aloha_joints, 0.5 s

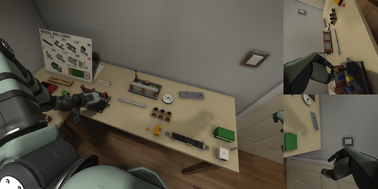R joints 158 21 -27 124 -13 15 -69, 475 -397 1111, 21 -42 -88, 90 43 1, 15, tips 13 20 105, 13 59 105, 5 36 63, -9 34 55. L joints 133 48 -36 122 -47 19 -121, 394 407 958, 36 34 -87, -72 70 -2, 5, tips 14 -26 104, 13 -49 105, 5 -38 53, -9 -36 47. Torso joints 845. Base. Head 21 55. Camera 122 26 1568, 54 20 -82, 35 -94 0
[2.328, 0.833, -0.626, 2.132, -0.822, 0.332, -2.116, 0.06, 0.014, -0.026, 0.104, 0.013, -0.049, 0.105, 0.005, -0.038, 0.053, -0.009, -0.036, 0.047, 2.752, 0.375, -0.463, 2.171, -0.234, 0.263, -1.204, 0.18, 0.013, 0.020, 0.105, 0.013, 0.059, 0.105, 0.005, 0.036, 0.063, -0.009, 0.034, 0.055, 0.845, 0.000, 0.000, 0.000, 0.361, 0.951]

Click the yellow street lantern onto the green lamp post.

[2.333, 0.832, -0.632, 2.137, -0.825, 0.331, -2.119, 0.08, 0.014, -0.025, 0.104, 0.013, -0.050, 0.106, 0.005, -0.038, 0.053, -0.009, -0.036, 0.047, 2.752, 0.375, -0.463, 2.172, -0.234, 0.263, -1.205, 0.18, 0.013, 0.020, 0.105, 0.013, 0.058, 0.105, 0.005, 0.036, 0.063, -0.009, 0.034, 0.055, 0.845, 0.000, 0.000, 0.000, 0.361, 0.951]
